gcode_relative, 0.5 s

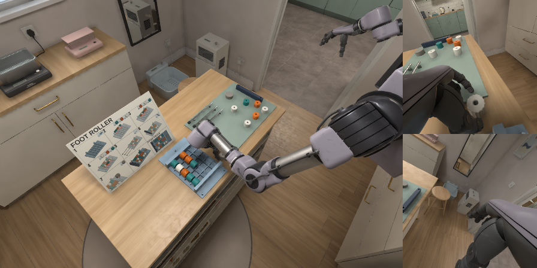R 487 -386 1201, 0 0 -100, 100 0 0, 96, tips 15 -12 123, 26 105 124, 5 106 125, -16 106 122, -40 102 103. L 403 302 874, -35 -12 -93, -43 90 5, 34, tips 15 -13 124, 23 -80 126, 5 -44 74, -11 -40 66, -27 -38 59. Base. Camera -32 679 1837, 50 -29 -81, -50 -86 0

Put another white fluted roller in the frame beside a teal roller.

T2 G91 G1 X0.0 Y0.0 Z0.0 A0.0 B0.0 C0.0 S16.2
T2 M100 (thumb) -0.1 -13.9 0.1
T2 M100 (index) -1.5 10.4 0.1
